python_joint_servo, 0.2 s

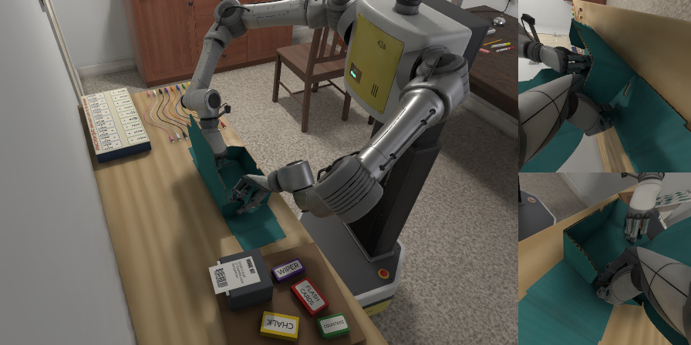R joints 65 52 -94 86 -72 35 108, 568 -144 19, 20 -13 -97, -16 97 -16, 0, tips 17 40 134, 25 54 134, 8 53 134, -11 47 60. L joints 72 42 -126 113 -26 -56 61, 550 78 30, 73 19 -66, -19 98 8, 12, tips 16 -36 134, 25 -64 135, 7 -65 136, -11 -43 71. Torso joints 757. Base. Camera 778 806 911, -27 -67 -69, -94 35 3
right.servo_j([1.136, 0.904, -1.642, 1.497, -1.253, 0.607, 1.881])
right.gripper.move(0.000)
right.move_thumb(0.017, 0.040, 0.134)
right.move_index(0.025, 0.054, 0.134)
right.move_middle(0.008, 0.053, 0.134)
right.move_ring(-0.011, 0.047, 0.060)
left.servo_j([1.255, 0.734, -2.193, 1.973, -0.446, -0.979, 1.058])
left.gripper.move(0.012)
left.move_thumb(0.016, -0.036, 0.134)
left.move_index(0.025, -0.064, 0.135)
left.move_middle(0.007, -0.065, 0.136)
left.move_ring(-0.011, -0.043, 0.071)
torso.move(0.757)
base.move(0.000, 0.000, 0.000)

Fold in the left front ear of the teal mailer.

right.servo_j([1.129, 0.900, -1.644, 1.490, -1.256, 0.603, 1.876])
right.move_thumb(0.030, 0.071, 0.120)
right.move_index(0.023, 0.047, 0.131)
right.move_middle(0.005, 0.039, 0.125)
right.move_ring(-0.011, 0.046, 0.060)
left.servo_j([1.240, 0.731, -2.191, 1.959, -0.484, -0.995, 1.056])
left.move_index(0.025, -0.065, 0.135)
